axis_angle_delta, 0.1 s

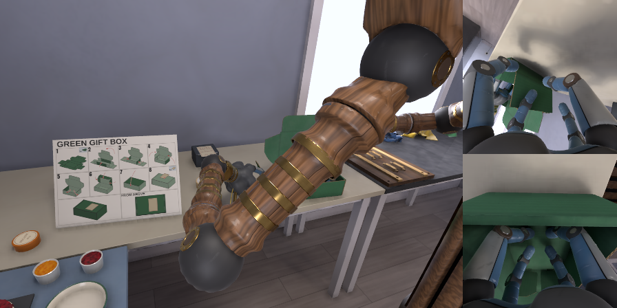R 555 -50 25, 2 19 -98, -63 77 14, 39, tips 0 -29 178, 30 0 179, 0 30 179, -30 0 179. L 548 242 67, 32 -74 -59, 9 64 -76, 25, tips 0 22 179, 70 0 179, 0 -22 179, -80 0 179. Base. Camera -239 662 632, 84 -32 -44, -34 -94 4

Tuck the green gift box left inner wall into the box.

right position: -0.1 -0.1 -1.5; rotation: 0.99 -0.14 -0.04 0.9; gripper: 5.0; thumb: 0.0 -1.1 0.5; index: 3.1 -0.2 0.9; middle: 0.0 0.1 0.0; ring: 0.0 0.0 0.0
left position: -0.3 -3.1 1.3; rotation: 0.92 0.34 0.18 0.2; gripper: 2.5; thumb: 0.0 0.0 0.0; index: 0.0 0.0 0.0; middle: 0.0 0.0 -0.1; ring: 0.0 0.0 0.0
